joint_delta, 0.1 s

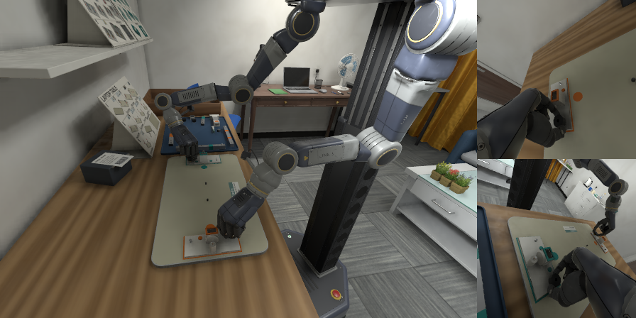R joints 33 43 -25 35 43 -102 -133, 458 -314 834, -1 0 -100, -42 91 0, 10, tips 15 29 124, 16 64 125, 6 44 70, -10 40 63, -21 39 56. L joints 71 -13 -78 90 -24 -52 19, 454 110 837, 0 0 -100, -99 -12 0, 9, tips 15 -29 124, 15 -63 125, 7 -44 70, -10 -40 62, -21 -40 56. Torso joints 710. Base. Camera 630 470 1298, -39 -77 -51, -91 42 5

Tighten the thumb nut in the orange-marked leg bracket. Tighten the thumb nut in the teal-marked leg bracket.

R545418559619506549672490t502509499i501491499m500500498r500500498l501500499 L388582622501767501195491t501485496i503517495m500500497r500500497l500500499 B500500500
